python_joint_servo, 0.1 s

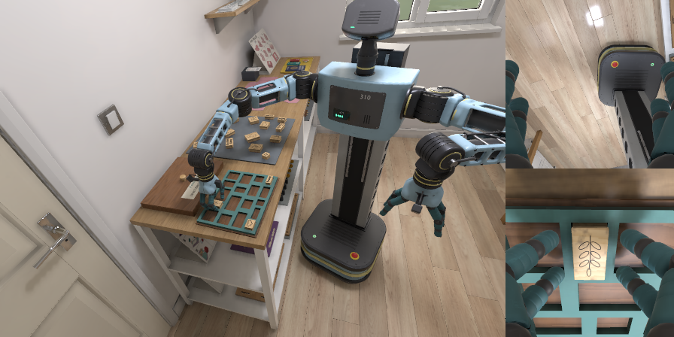R joints 91 42 -108 57 -80 76 -4, 589 -352 36, -1 0 -100, -95 -31 0, 49, tips 18 -33 131, 19 33 131, -19 33 131, -19 -32 131. L joints 101 68 -90 113 98 -98 135, 431 286 181, 0 0 -100, 0 -100 0, 112, tips 19 66 131, 19 -66 131, -19 -66 131, -19 66 131. Torso joints 663. Base. Camera 1006 268 777, -57 -52 -64, -60 79 -12
right.servo_j([1.587, 0.726, -1.878, 0.995, -1.395, 1.331, -0.069])
right.gripper.move(0.049)
right.move_thumb(0.018, -0.033, 0.131)
right.move_index(0.019, 0.033, 0.131)
right.move_middle(-0.019, 0.033, 0.131)
right.move_ring(-0.019, -0.032, 0.131)
left.servo_j([1.760, 1.189, -1.565, 1.967, 1.707, -1.710, 2.359])
left.gripper.move(0.112)
left.move_thumb(0.019, 0.066, 0.131)
left.move_index(0.019, -0.066, 0.131)
left.move_middle(-0.019, -0.066, 0.131)
left.move_ring(-0.019, 0.066, 0.131)
torso.move(0.663)
base.move(0.000, 0.000, 0.000)

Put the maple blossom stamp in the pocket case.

right.servo_j([1.644, 0.782, -1.870, 1.065, -1.397, 1.376, -0.031])
right.move_index(0.019, 0.032, 0.131)
right.move_middle(-0.019, 0.032, 0.131)
left.servo_j([1.761, 1.189, -1.565, 1.968, 1.707, -1.710, 2.360])
